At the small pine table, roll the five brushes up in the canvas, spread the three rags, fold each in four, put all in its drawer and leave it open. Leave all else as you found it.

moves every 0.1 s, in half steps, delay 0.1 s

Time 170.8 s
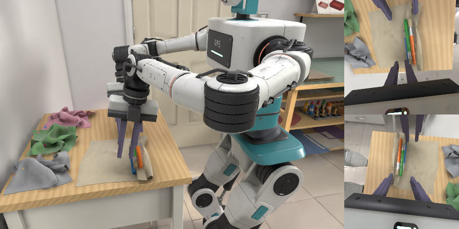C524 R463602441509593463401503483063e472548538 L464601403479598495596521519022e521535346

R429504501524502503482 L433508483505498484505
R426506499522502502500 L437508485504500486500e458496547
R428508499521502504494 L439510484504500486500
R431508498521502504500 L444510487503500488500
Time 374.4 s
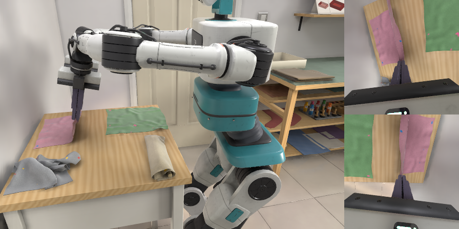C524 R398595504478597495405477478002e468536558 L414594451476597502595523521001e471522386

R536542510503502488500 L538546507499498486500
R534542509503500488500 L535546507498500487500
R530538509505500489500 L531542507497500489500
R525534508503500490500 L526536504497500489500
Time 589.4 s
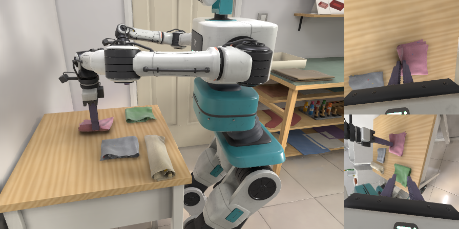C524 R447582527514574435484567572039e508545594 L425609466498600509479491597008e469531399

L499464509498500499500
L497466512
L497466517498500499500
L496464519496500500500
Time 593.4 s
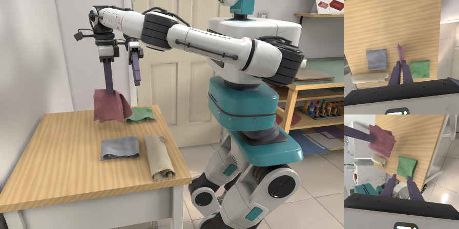C524 R460582523518574435480567572039e520545593 L441576471500600500474500597008e494515414

B445498522
L500500500 B453499519
R498502503 B464499515
B477500510
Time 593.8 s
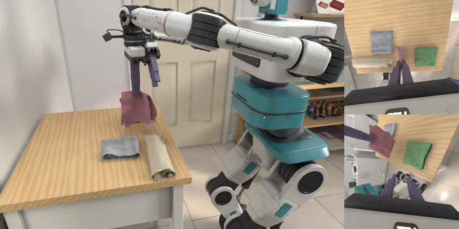C524 R484582519522574437475567570039e535545593 L468575465500600500467500594008e522514413

L497502501
hold
hold
hold
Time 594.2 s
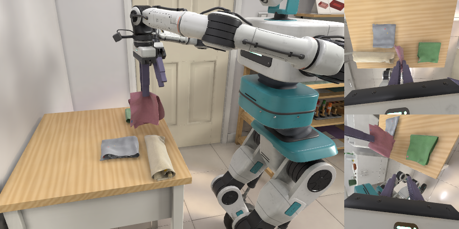C524 R489582518523574437473567569039e539545593 L474575464499600500465500594008e528514413

hold
hold
hold
hold
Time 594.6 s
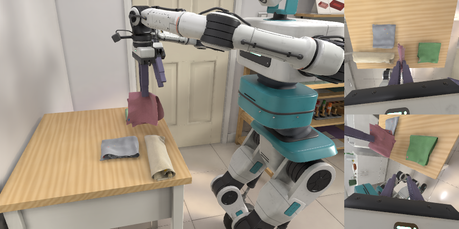C524 R488582518523574437474567569039e539545593 L474576464500600500465500594008e528514413

hold
hold
hold
hold
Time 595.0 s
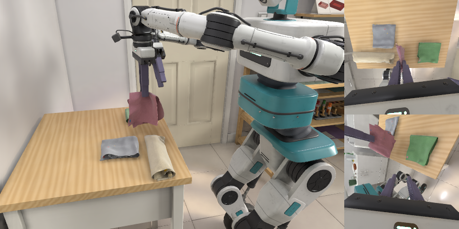C524 R488582518523574437474567569039e539545593 L474576464500600500465500594008e528514413

hold
hold
hold
hold
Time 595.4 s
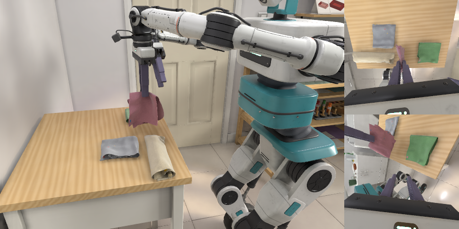C524 R488582518523574437474567569039e539545593 L474576464500600500465500594008e528514413

hold
hold
hold
hold
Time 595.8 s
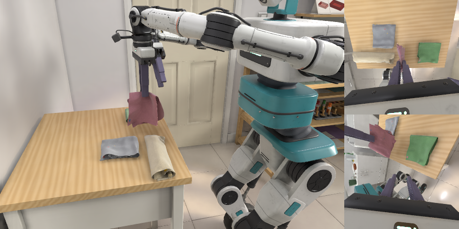C524 R488582518523574437474567569039e539545593 L474576464500600500465500594008e528514413

hold
hold
hold
R506504501499504502500
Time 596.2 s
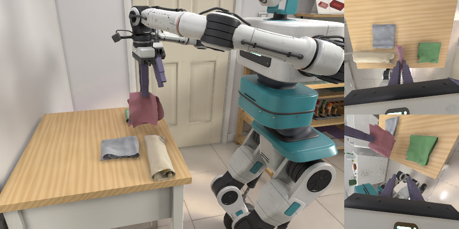C524 R488582518523574437474567569039e539545593 L474576464500600500465500594008e528514413

R514506499496510502500
R523510500492518505500
R532516501490526505500
R539520498487530506500
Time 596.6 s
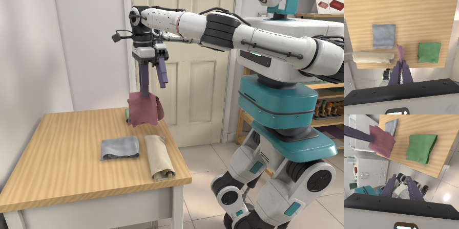C524 R491584518517573434478569569039e546541597 L474576464500600500465500594008e528514413

R542524497484530504500
R540526496480528502500
R535528496479528504500
R528530496480526502500
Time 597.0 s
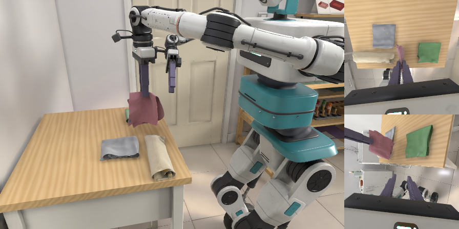C524 R499588518501566425489575566039e564524603 L474576464500600500465500594008e528515413

R524532496479522499500
R521536492478518498500
R520542491479518496500
R519548488479516496500
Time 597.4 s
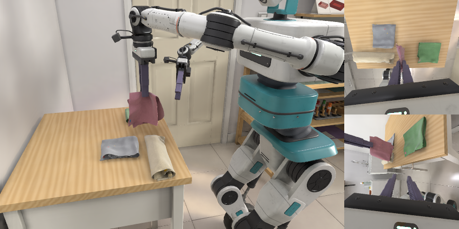C524 R506596516485551416501586552039e571520603 L474576464500600500465500594008e528515413

R520552486479514496500
R517552484479512496500
R514550481480510495500
R511550478480508495500
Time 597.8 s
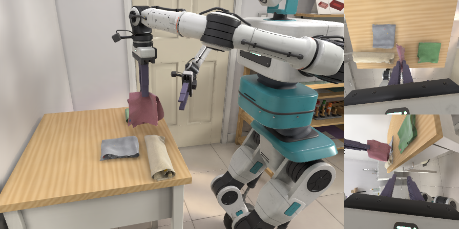C524 R510607513476537410509593536039e567527604 L474576464500600500465500594008e528514413

R507550476481506496500
R502552466484506495500
R496552456484506495500
R492554451483504494500
